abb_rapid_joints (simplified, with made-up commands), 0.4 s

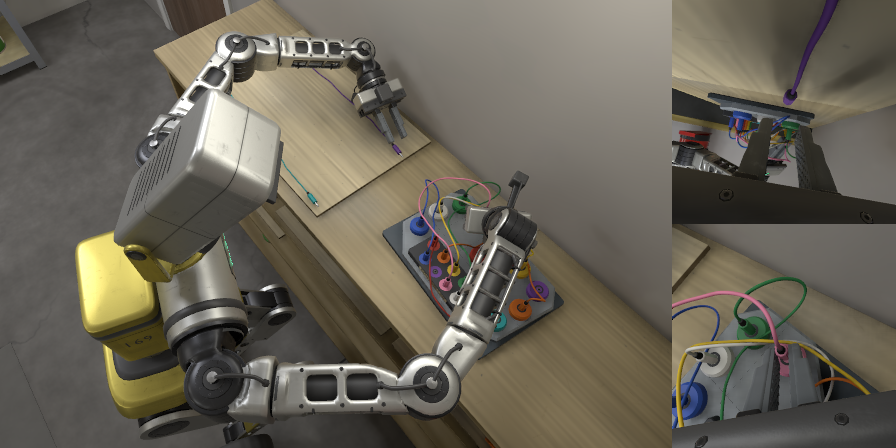R joints 91 25 -84 65 104 -60 -25, 621 -45 77, 30 56 -77, 88 -48 -1, 11. L joints 95 52 -109 64 -17 70 -93, 550 235 54, 11 -87 -48, 99 12 1, 24. Torso joints 245. Base. Camera 157 -435 928, 17 48 -86, 94 -35 -1
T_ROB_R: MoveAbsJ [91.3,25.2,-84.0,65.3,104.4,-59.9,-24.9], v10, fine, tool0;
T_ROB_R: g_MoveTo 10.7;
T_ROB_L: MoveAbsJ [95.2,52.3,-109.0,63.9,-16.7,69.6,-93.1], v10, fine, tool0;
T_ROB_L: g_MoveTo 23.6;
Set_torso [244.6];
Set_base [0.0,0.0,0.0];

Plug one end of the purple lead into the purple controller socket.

T_ROB_R: MoveAbsJ [90.6,25.4,-84.1,65.7,104.0,-59.3,-25.0], v20, fine, tool0;
T_ROB_R: g_MoveTo 0.0;
T_ROB_L: MoveAbsJ [91.9,52.6,-108.5,64.6,-16.6,66.7,-95.0], v80, fine, tool0;
Set_base [0.1,0.0,0.0];
